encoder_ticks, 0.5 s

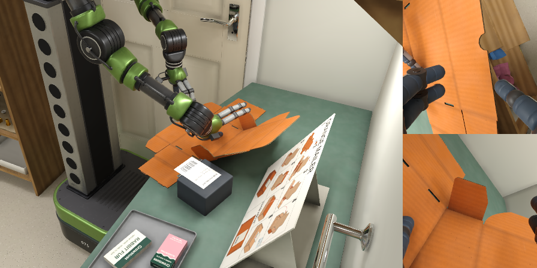R joints -5 20 48 39 -78 -68, 561 14 78, 22 93 -31, 50 16 85, 126, tips 0 -73 146, 12 74 147, -12 74 147. L joints -33 -20 103 0 -84 5, 360 49 45, 56 -30 -78, -69 37 -63, 54, tips 0 36 146, 12 -35 147, -12 -35 146. Torso joints 745. Base. Camera 1040 -990 908, -40 67 -62, 85 52 2
1993,2279,2593,2491,1155,1277,126,0,-73,146,12,74,147,-12,74,147,1675,1822,3218,2048,1092,2101,54,0,36,146,12,-35,147,-12,-35,146,745,0,0,2048

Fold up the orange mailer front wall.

1992,2274,2578,2487,1181,1259,126,0,-104,126,12,74,147,-12,74,147,1679,1828,3196,2050,1107,2096,55,0,37,146,12,-36,147,-12,-35,146,744,0,0,2048
